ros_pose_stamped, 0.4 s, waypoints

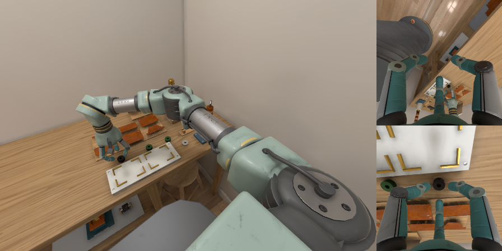R 580 -50 50, 0 0 -100, 64 77 0, 42, tips 0 -28 146, 25 14 146, -25 15 146. L 278 283 301, 0 0 -100, 50 87 0, 55, tips 0 36 146, 31 -18 146, -31 -17 146. Base. Head -39 42. Camera 91 -51 556, 58 -47 -67, -63 -78 0
right_pose: {position: {x: 0.5802, y: -0.0498, z: 0.0496}, orientation: {x: -0.342, y: -0.940, z: 0.001, w: 0.002}}
right_gripper: {position: 0.0416}
right_thumb: {thumb_x: 0.0000, thumb_y: -0.0285, thumb_z: 0.1460}
right_index: {index_x: 0.0251, index_y: 0.0143, index_z: 0.1464}
right_middle: {middle_x: -0.0249, middle_y: 0.0148, middle_z: 0.1464}
left_pose: {position: {x: 0.2778, y: 0.2829, z: 0.3014}, orientation: {x: -0.257, y: -0.966, z: -0.001, w: 0.001}}
left_gripper: {position: 0.0552}
left_thumb: {thumb_x: 0.0000, thumb_y: 0.0357, thumb_z: 0.1462}
left_index: {index_x: 0.0307, index_y: -0.0180, index_z: 0.1463}
left_middle: {middle_x: -0.0310, middle_y: -0.0172, middle_z: 0.1460}
base: {forward: 0.0000, left: 0.0000, turn_left: 0.000}
head: {pan: -0.676, tilt: 0.729}

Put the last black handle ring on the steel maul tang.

right_pose: {position: {x: 0.5806, y: -0.0506, z: 0.0222}, orientation: {x: -0.342, y: -0.940, z: 0.000, w: -0.003}}
right_gripper: {position: 0.0417}
right_thumb: {thumb_x: 0.0000, thumb_y: -0.0286, thumb_z: 0.1460}
right_index: {index_x: 0.0252, index_y: 0.0143, index_z: 0.1464}
right_middle: {middle_x: -0.0249, middle_y: 0.0149, middle_z: 0.1463}
left_pose: {position: {x: 0.2778, y: 0.2826, z: 0.3015}, orientation: {x: -0.257, y: -0.966, z: -0.001, w: 0.001}}
left_gripper: {position: 0.0550}
left_thumb: {thumb_x: 0.0000, thumb_y: 0.0358, thumb_z: 0.1462}
left_index: {index_x: 0.0308, index_y: -0.0181, index_z: 0.1462}
left_middle: {middle_x: -0.0311, middle_y: -0.0173, middle_z: 0.1460}
base: {forward: -0.0001, left: 0.0000, turn_left: 0.000}
